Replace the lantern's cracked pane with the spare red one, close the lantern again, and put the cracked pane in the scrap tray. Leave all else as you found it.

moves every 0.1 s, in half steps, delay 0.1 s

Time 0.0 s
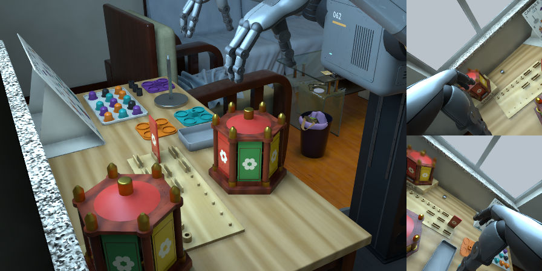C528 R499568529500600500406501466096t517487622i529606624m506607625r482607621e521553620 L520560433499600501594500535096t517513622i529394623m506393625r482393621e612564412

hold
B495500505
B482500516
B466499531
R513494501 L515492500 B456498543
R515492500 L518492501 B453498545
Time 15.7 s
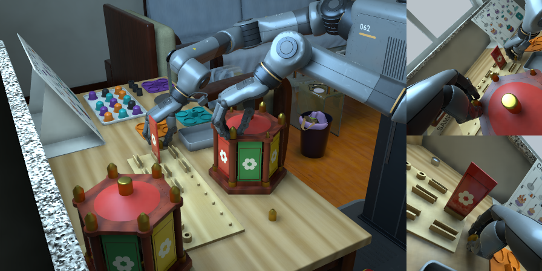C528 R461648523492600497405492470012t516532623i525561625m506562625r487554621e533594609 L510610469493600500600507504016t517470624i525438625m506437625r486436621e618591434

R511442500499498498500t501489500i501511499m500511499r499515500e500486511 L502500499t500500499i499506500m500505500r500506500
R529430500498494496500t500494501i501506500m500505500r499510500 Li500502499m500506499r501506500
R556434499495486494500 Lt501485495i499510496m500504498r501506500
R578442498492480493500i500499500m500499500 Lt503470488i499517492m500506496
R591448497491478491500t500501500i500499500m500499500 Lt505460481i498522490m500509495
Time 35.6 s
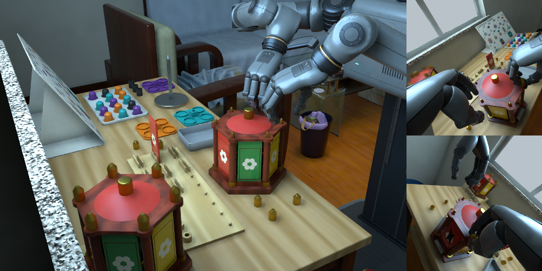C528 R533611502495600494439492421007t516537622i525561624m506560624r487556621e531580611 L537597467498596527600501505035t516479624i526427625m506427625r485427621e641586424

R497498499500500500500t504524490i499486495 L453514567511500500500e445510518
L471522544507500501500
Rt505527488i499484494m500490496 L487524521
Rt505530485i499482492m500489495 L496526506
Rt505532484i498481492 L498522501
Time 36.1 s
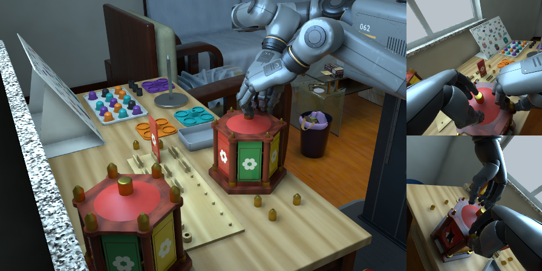C528 R533611502495600494439492421007t516537622i525560624m506560624r487557621e531580611 L527601482499594534600500504035t516479624i526427625m506427625r485427621e629589428

L502516499
Rt504526488i499485494m500491496 L502516499
Rt504522491i499487496m500492497
hold
R497496499i499487495 Lt500503500i500496501m500497500r500497500
R497484499 Li500495501r500496500
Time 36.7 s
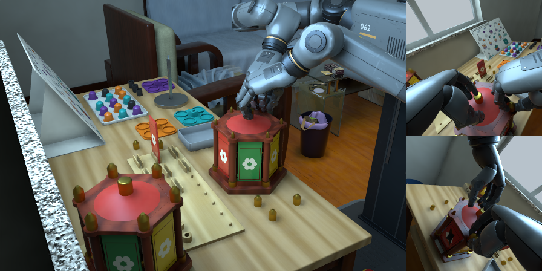C528 R533611502495600494439492421007t516537622i525561624m506560624r487557621e531580611 L527602482497594534600502505035t516479624i526428624m506427625r485427621e629590428

R497468499t504524489i499486494m500491496 Li501494501m500497500
R487462501t504523490 Li501493501
R471464504t504522491i499487495
R441478509 L499506498i501493502
R414494512 L497496499
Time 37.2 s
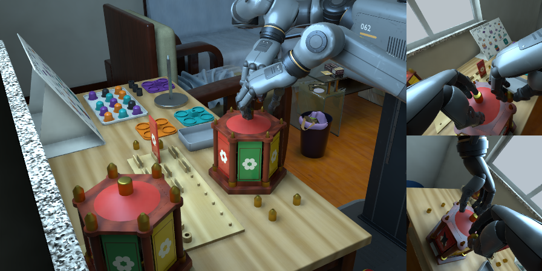C528 R530603503495600494439492421007t517537622i525561624m506560625r487557621e531577611 L527602482497594534600502504040t516482624i526426624m506424625r485423621e630590428

R399504515 L496484500i501494501
R399508515t504525489i499485494m500490496 L496472502497500499500i500499500
R410524514t505528486i499483493m500489495 L497472503487500501500i500503499
R427550513t506531484i498481492 L496482506477500504500i500504499
R457578506m500488494 L493492508469498505500
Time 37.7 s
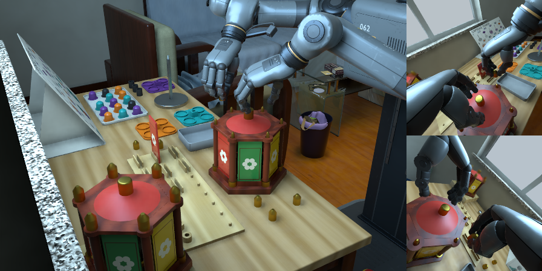C528 R505604506496600494439492421007t517537622i525561624m506560625r487557621e532579614 L526598483498595530600501504043t516482624i526421626m506424625r485423621e627587429

R481598502t506532484i498479491m500487494r500498500e508542507 L489496509466498507500
R498604501e510546507 L489500509468500506500
R503604501t505528487i498481493m500488495 L489506509471500504500
R502600499t504522491i499485495m500490496 L484514509484500503500
R502592499 L482520508
